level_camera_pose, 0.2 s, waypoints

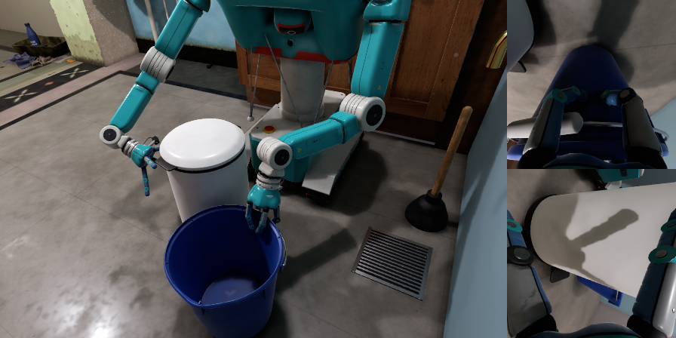R -329 654 836, 83 46 -31, 6 -63 -77, 126, tips 0 -105 99, 104 0 100, 0 104 100, -104 0 100. L -33 660 570, -25 90 -36, 95 30 9, 9, tips 0 18 122, 16 0 120, 0 -4 123, -6 0 122. Camera 871, -4 62 78, 100 7 0
R418664459583546469506437423126t500500500i500500500m500500500r500500500 L492665392475590464595530509009t500500500i500500500m500500500r500500500

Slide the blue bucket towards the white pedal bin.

Ri502500498m500501498r499500499 L489665393474590465595530506000t498486493i491500496m495529475r527500479
